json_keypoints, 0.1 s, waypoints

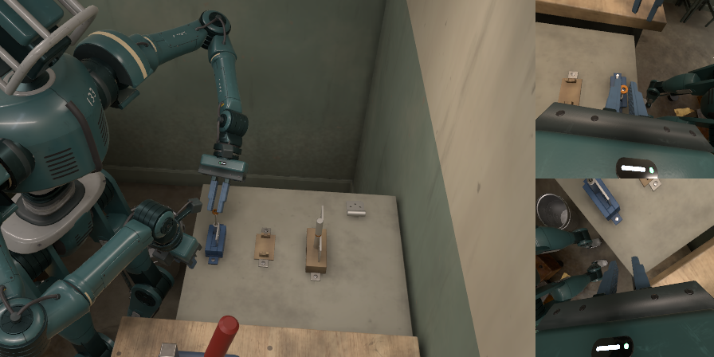R 375 -19 132, 5 29 -95, 100 -3 5, 25. L 346 156 119, 18 -75 -64, -97 -23 1, 14. Base. Camera 867 -610 1170, -31 62 -72, 89 46 2
{"right": {"points": [368.4, -54.2, 247.0, 352.3, -18.3, 131.4, 397.2, -19.6, 133.5]}, "left": {"points": [325.4, 245.9, 196.2, 329.9, 152.5, 119.1, 362.9, 160.5, 118.9]}, "base": [0.0, 0.0, 0.000]}

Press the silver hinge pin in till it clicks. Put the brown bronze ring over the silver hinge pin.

{"right": {"points": [368.3, -54.2, 247.2, 352.3, -18.3, 131.6, 397.2, -19.6, 133.8]}, "left": {"points": [325.1, 245.1, 183.8, 332.3, 152.6, 106.3, 361.0, 159.6, 106.3]}, "base": [-0.1, 0.2, 0.000]}
